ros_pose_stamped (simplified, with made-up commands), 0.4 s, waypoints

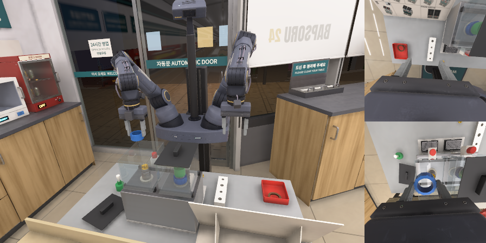R 524 -137 1102, 0 0 -100, -4 100 0, 56. L 456 275 1101, 0 -1 -100, -1 -100 1, 72. Base. Camera 1234 289 1460, -89 -27 -37, -26 96 -7
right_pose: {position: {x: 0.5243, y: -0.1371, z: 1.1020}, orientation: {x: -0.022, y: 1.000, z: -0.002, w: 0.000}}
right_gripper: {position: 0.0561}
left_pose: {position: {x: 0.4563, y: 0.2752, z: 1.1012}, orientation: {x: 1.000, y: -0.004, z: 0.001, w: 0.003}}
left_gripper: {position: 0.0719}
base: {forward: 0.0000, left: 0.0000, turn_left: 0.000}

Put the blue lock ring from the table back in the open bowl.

right_pose: {position: {x: 0.5445, y: -0.1161, z: 1.0870}, orientation: {x: -0.152, y: 0.988, z: 0.001, w: 0.001}}
right_gripper: {position: 0.0416}
left_pose: {position: {x: 0.4565, y: 0.2748, z: 1.1011}, orientation: {x: 1.000, y: -0.004, z: 0.001, w: 0.003}}
base: {forward: -0.0002, left: 0.0001, turn_left: 0.000}
